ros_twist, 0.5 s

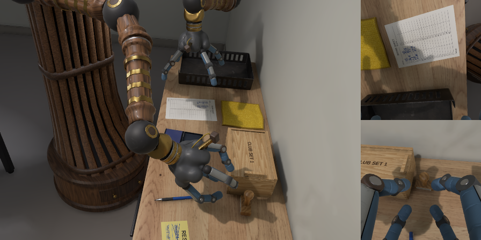R 985 -89 121, 45 65 -62, 28 -76 -59, 60, tips 0 -40 179, 39 0 179, 0 39 179, -40 0 179. L 530 216 141, 14 -1 -99, -18 -98 -1, 195, tips 0 137 159, 138 0 162, 0 -138 162, -138 0 162. Camera 1329 -592 816, -56 53 -63, 65 76 6

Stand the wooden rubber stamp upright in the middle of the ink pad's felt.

right_twist: {linear: {x: 0.061, y: 0.026, z: -0.035}, angular: {x: 0.00, y: 0.01, z: 0.03}}
right_gripper: {position: 0.060}
right_thumb: {thumb_x: 0.000, thumb_y: 0.000, thumb_z: 0.000}
right_index: {index_x: 0.000, index_y: 0.000, index_z: 0.000}
right_middle: {middle_x: 0.000, middle_y: 0.000, middle_z: 0.000}
right_ring: {ring_x: 0.000, ring_y: 0.000, ring_z: 0.000}
left_twist: {linear: {x: 0.000, y: 0.000, z: 0.000}, angular: {x: 0.00, y: 0.00, z: 0.00}}
left_gripper: {position: 0.195}
left_thumb: {thumb_x: 0.000, thumb_y: 0.000, thumb_z: 0.000}
left_index: {index_x: 0.000, index_y: 0.000, index_z: 0.000}
left_middle: {middle_x: 0.000, middle_y: 0.000, middle_z: 0.000}
left_ring: {ring_x: 0.000, ring_y: 0.000, ring_z: 0.000}
